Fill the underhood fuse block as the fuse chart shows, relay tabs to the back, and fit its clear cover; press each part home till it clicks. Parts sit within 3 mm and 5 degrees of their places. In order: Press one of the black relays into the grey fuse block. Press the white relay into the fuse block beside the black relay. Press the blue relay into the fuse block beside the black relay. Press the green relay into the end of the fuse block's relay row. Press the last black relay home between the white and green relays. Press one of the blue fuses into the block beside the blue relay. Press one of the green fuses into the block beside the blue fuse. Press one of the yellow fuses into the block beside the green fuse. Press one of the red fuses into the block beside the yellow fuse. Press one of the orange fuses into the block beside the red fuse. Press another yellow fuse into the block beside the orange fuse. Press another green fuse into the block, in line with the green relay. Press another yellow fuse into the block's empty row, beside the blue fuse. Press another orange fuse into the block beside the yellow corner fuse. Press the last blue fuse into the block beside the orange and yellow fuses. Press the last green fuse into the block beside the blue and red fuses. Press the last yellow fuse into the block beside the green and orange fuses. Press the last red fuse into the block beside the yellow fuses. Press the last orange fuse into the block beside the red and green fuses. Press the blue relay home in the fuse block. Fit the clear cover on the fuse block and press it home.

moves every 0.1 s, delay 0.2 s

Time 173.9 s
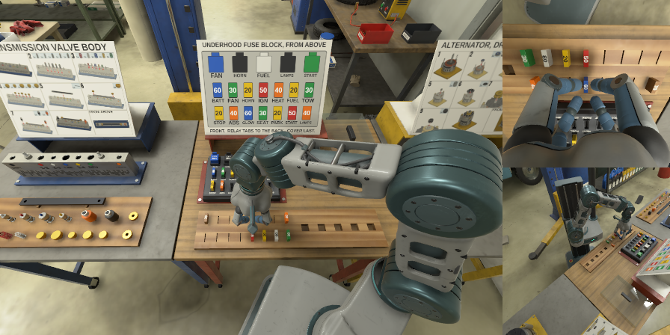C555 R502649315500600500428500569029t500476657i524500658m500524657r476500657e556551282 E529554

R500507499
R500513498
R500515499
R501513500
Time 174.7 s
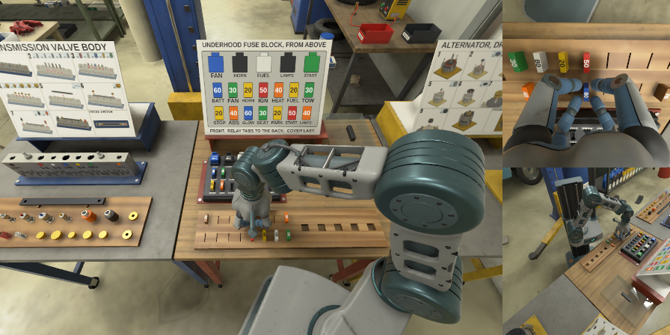C555 R502656315500600500428500569029t500476657i524500658m500524657r476500657e554552283 E529554

hold
Rt500505500i495500500m500495500r505500500
Rt500504500i495500500m500495500r505500500
Rr504500500
Rt500505497i492500496m500492496r507500496
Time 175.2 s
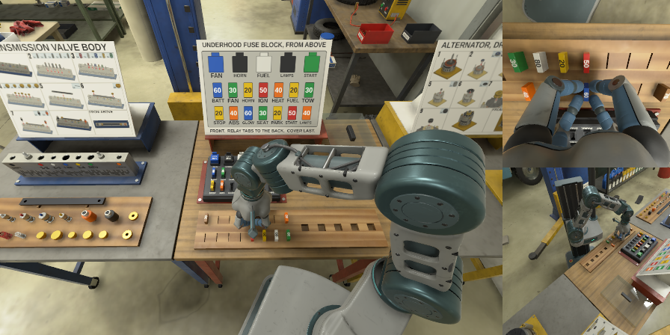C555 R502656315500600500428500569020t500481657i520500658m500520658r480500657e554552283 E529554

Rt500510494i484500491m500485491r514500492
Rt500511493i482500489m500483489r516500490
R500499500t500511494i481500489m500483490r517500491
R500492500t500512494i481500489m500482490r517500490
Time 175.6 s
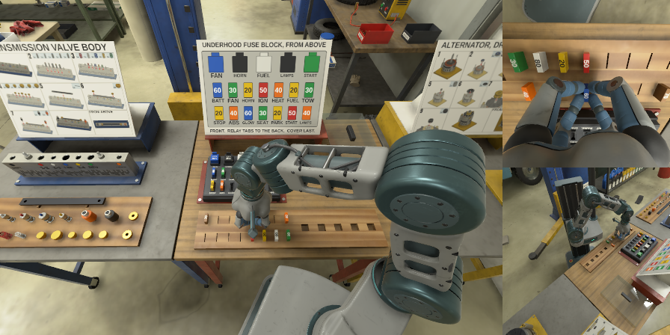C555 R502656315500600500428500569013t500484656i517500657m500516657r483500656e554552283 E529554

R499483501m500482490r518500490
R498473503500501500500i480500489
R496467507
R490470516500500500500
